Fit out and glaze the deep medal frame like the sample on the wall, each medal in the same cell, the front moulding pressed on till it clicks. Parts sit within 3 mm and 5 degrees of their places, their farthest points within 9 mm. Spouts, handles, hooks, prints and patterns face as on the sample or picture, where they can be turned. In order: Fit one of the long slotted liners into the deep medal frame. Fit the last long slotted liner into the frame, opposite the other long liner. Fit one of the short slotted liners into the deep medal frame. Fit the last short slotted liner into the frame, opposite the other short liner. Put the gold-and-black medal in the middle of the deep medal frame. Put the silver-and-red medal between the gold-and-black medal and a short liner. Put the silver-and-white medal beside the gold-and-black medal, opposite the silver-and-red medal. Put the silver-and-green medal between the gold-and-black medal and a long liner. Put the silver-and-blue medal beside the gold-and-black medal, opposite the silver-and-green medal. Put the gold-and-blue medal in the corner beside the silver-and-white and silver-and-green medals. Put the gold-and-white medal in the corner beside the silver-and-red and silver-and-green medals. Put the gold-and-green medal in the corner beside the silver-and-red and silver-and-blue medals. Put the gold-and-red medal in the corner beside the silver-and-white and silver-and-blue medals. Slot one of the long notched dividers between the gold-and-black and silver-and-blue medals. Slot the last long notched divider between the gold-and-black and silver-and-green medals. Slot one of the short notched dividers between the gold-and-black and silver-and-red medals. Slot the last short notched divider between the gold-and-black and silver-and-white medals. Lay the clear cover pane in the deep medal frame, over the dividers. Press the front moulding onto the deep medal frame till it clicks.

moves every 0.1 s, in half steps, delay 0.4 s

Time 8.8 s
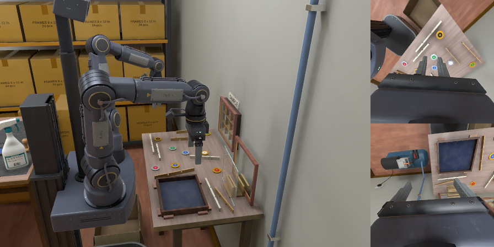C526 R510647485500600500482500598110e439575456 L463667642500600499570501572026e403574604

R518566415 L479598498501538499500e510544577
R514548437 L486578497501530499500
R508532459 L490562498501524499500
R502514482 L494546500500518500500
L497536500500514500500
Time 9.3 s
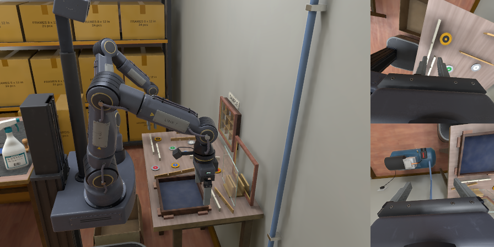C526 R516668459499600500482500598110e445576457 L456699641500600499593501536026e406582622

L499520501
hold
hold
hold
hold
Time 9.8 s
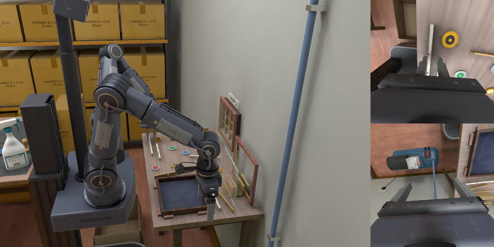C526 R518674452500600500482500598110e450577457 L455713641500600500598500519026e409590634

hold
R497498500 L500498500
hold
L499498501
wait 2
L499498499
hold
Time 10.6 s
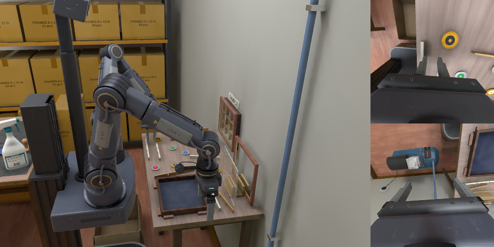C526 R518674452500600500483500598110e450577457 L455713641500600500598500519026e410591635

hold
L495496489
L490492476
L484486457
L481484443
L480492442
L482504450
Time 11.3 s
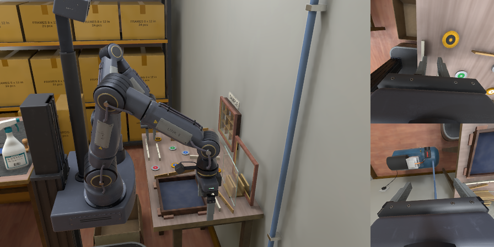C526 R518674452500600500483500598110e450577457 L454713640500600500598500519026e409590635

L488514470500500500500
L493520487
L497516497
hold
hold
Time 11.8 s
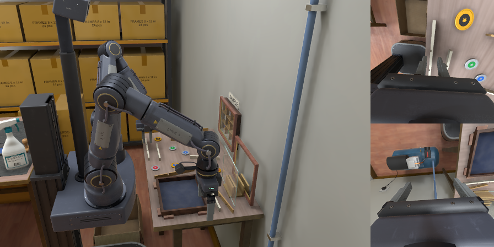C526 R518674452500600500483500598110e450577457 L450711627500600500598500519026e410586629

hold
L497510500
L497522500
L497530500
L497528500
L499516499
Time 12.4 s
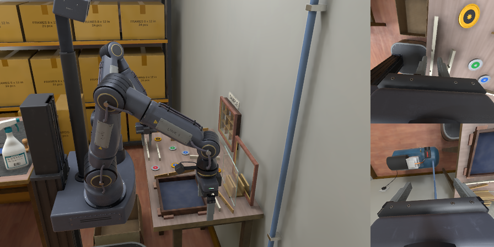C526 R518674452500600500483500598110e450577457 L450714627500600500598500519026e411587631

hold
hold
L497500500500500500474
hold
hold
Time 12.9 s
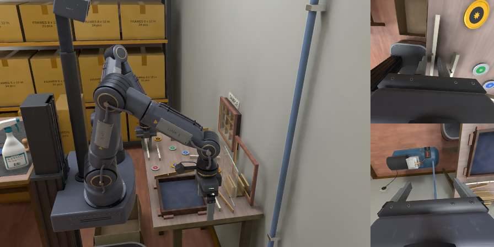C526 R518674452500600500483500598110e450577457 L450720627500600500598500519026e415592636

L500498500
hold
hold
hold
hold
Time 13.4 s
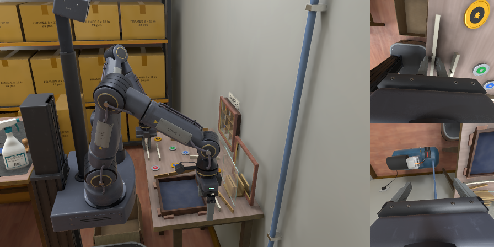C526 R518674452500600500483500598110e450577457 L450720627500600500598500519012e415592636

L499482499
L499464499
L497444500
L502436493
L522444462
L545462426
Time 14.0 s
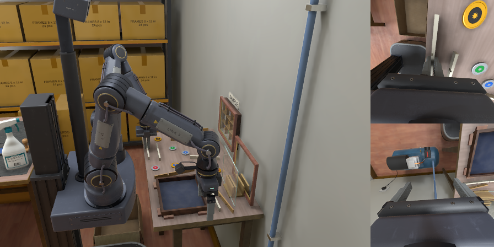C526 R518674452500600500483500598110e450577457 L450719627500600500598500519006e415591635

L562482400e541514519
L571494386499502499500
L575502382
L575502382
L575500379497500500500
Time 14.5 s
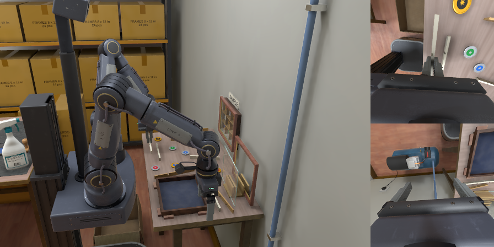C526 R518674452500600500483500598110e450577457 L456706617500600500598500519006e411583624

L574500381
L575500379e622546471
L574502384499500499500
R497498500 L575500379
L574500384
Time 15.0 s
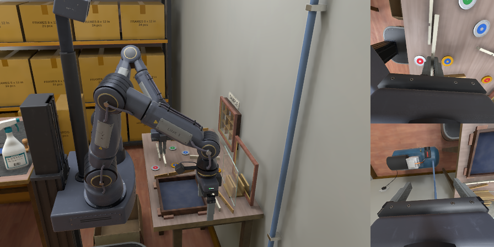C526 R518674452500600500482500598110e450577457 L474706590500600500598500518006e435592630

L575500382
L574502384499500499500e579546421
L571500386e569546419
L565500398e556544423
L549506422
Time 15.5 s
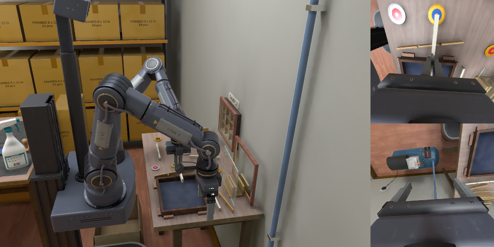C526 R518674452500600500483500598110e450577457 L496706557500600499598501518006e464603617

L530516451
L514522478497502497500
L506524492
L500516500
hold
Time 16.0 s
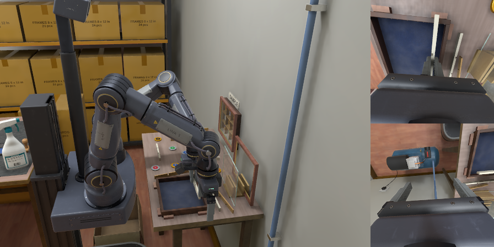C526 R518674452500600500483500598110e449577457 L512707533499600499598501518006e481614597

hold
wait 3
L497498503
hold
hold
hold
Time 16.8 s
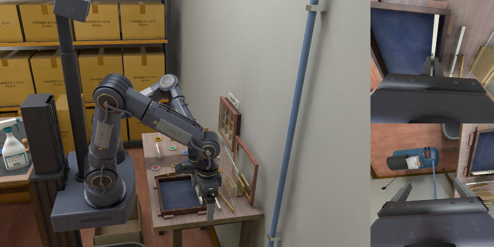C526 R518674452500600500483500598110e449577457 L514712530501600498599500517006e483617594

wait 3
L499502501
L499506501500498500500
L497508503
L497506506
L497504506
L497506503
L499508501
L499510501
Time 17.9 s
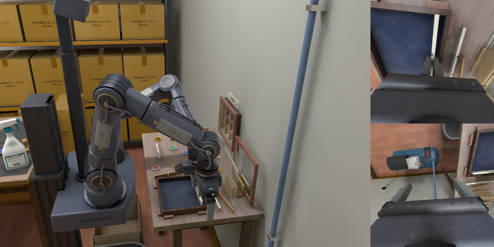C526 R518674452500600500483500598110e449577457 L514713530501600498598500518006e484618594

L497510500501500501500
L497510500503500500500
L497510500
L499510501
L499510501
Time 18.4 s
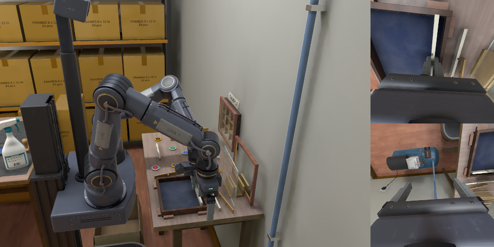C526 R518674452500600500483500598110e449577457 L514715531501600498598500518006e484619594

L499508501501500501500
L499506501
hold
hold
hold
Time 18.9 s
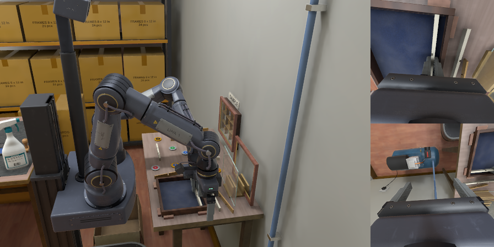C526 R518674452500600500483500598110e449577457 L514718531500600499598500518006e485620593

L499500501499500499510
L499498501499500499507
hold
L499500501500500500500
L497492500
L497478500
L492468497
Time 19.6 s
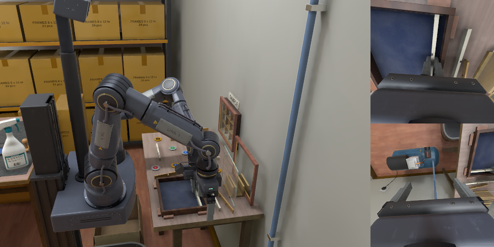C526 R518674452500600500483500598110e449577457 L514719531500600500598500518013e485621592

L482468490
L473478484
L471500481
L476518484
L487534493e511522489
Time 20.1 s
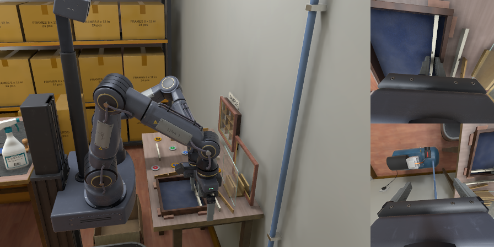C526 R518674452500600500483500598110e449577457 L514716530500600500598500518013e484619592

L497532500e513524496
L507520504
L513506504
L515502504
L515498504
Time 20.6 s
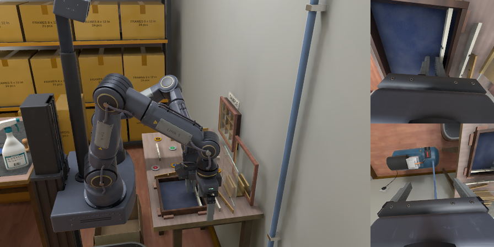C526 R518674452500600500483500598110e449577457 L508716526500600500598500518013e484618589

L514498503
L508498503
L504498501
L499498501
L493498501
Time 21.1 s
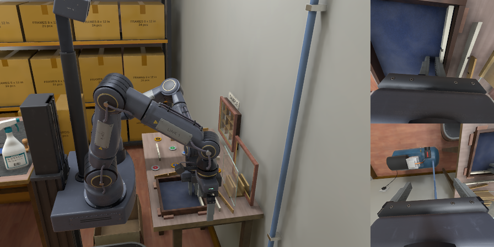C526 R518674452500600500483500598110e450577457 L511720527500600500598500518013e486621590

L492498500
hold
hold
hold
L494486500
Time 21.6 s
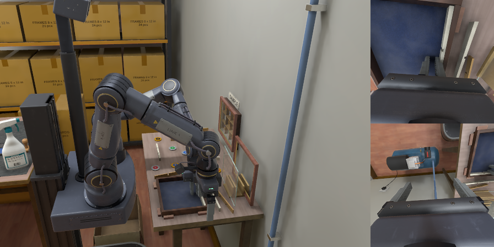C526 R518674452500600500483500598110e450577457 L513719527500600500598500518013e486621590

L490470501
L489452500
L491444503500500500512
L515448516500498500500
L545460532500496500500e495498524
R499498501 L571484548e505520526
